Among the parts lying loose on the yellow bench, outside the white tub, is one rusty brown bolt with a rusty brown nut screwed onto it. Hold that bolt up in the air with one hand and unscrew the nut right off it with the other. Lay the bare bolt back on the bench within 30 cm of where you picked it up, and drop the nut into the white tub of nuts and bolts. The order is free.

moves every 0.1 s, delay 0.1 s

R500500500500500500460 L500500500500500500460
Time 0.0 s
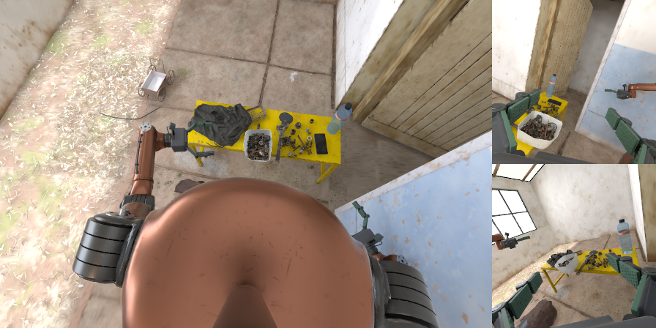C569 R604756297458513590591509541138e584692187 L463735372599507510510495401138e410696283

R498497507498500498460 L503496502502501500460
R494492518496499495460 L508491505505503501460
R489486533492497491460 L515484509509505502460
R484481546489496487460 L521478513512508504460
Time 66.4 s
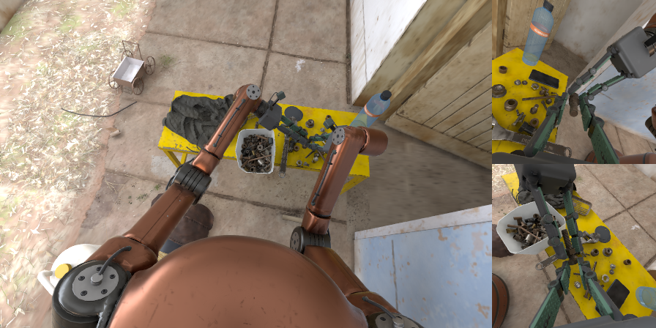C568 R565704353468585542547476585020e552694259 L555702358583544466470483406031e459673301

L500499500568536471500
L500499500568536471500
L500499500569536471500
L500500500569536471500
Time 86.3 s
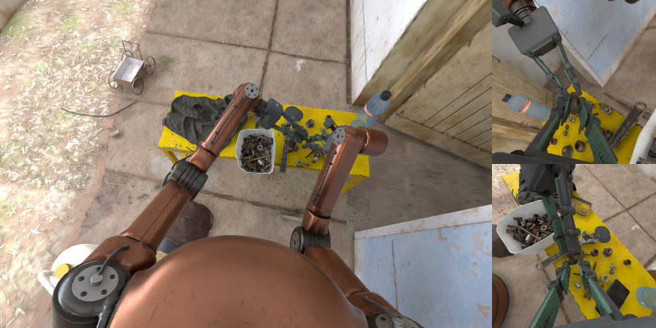C568 R565704353468585542547476585020e552694259 L554702359583543465445568451021e456671303

L500500500431463529500
L500499500431463530500
L500499500431464529500
L500499500432464529500
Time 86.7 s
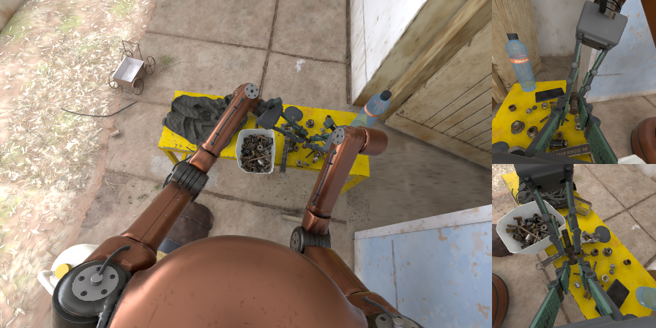C568 R565704353468585542547476585020e552694259 L554702359583543466463497407021e457672302

L500500500435466528500
L500500500452474521500
L500500500471484512500
hold
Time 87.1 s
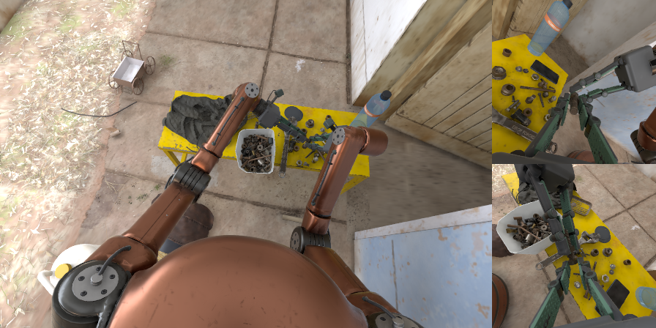C568 R565704353468585542547476585020e552694259 L554702359583543465498440420021e459672301

hold
hold
hold
L500499500500500500510
hold
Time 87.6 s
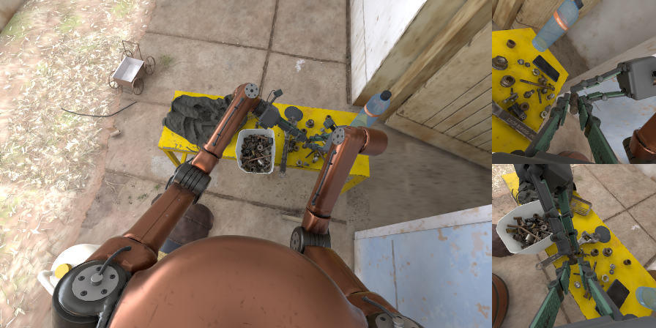C568 R565704353468585542547476585020e552694259 L554702359583543466500437422021e459672301

hold
hold
L500500499504501499500
L500500499521510492500
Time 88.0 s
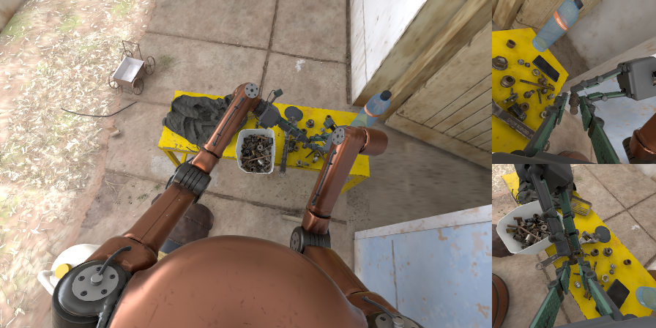C568 R565704353468585542547476585020e552694259 L554702359583543466500437422031e459672301

L500500499540521483500
L500499500557530476500
L500499500564534473500
L500499500567535472500
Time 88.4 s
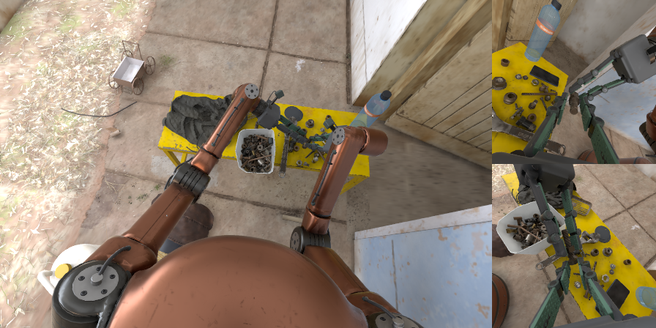C568 R565704353468585542547476585020e552694259 L554702359583543466475474407031e458672302

L500499500568535471500
L500499500569536471500
L499499500569536470500
L499500499569536471500
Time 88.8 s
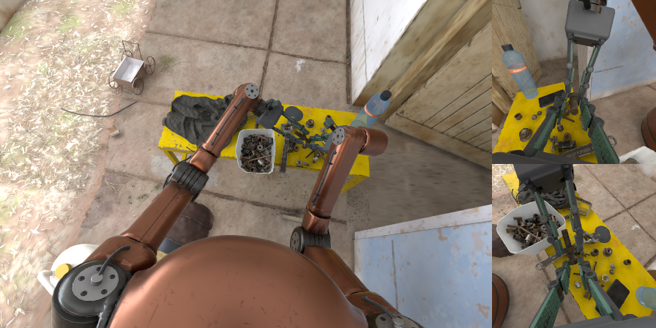C568 R565704353468585542547476585020e552694259 L554702359583543466447549431031e456672302

L500499499569536471500
L500500499569536471500
L500499500569536471500
L500500500568536471500
